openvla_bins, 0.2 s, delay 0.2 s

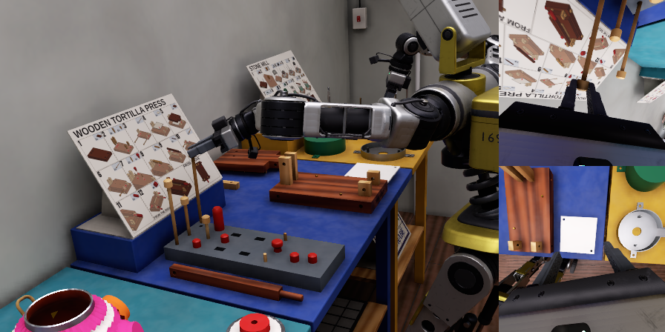R 438 -191 1688, -24 89 39, 23 -34 91, 79. L -145 -39 1346, -89 42 14, 2 36 -93, 20. Base. Camera 643, -9 -94 -33

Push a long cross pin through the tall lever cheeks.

128 128 128 128 128 128 184 156 134 130 165 131 94 0 128 128 128
